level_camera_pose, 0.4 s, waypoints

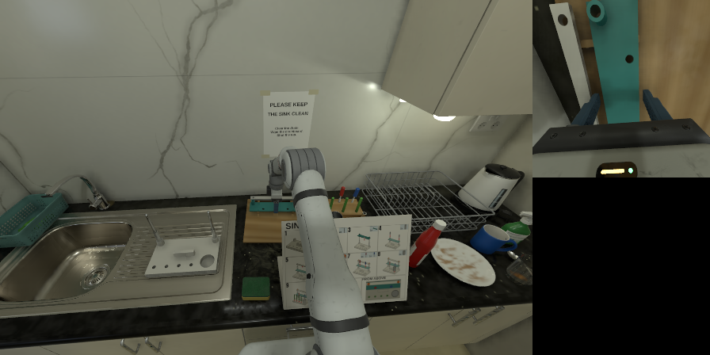R 46 718 719, 0 100 0, 0 0 -100, 70. Base. Camera 1634, 0 61 80, 100 0 0
R512679430500600500500500400070 B500500500

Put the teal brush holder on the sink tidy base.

R512683430
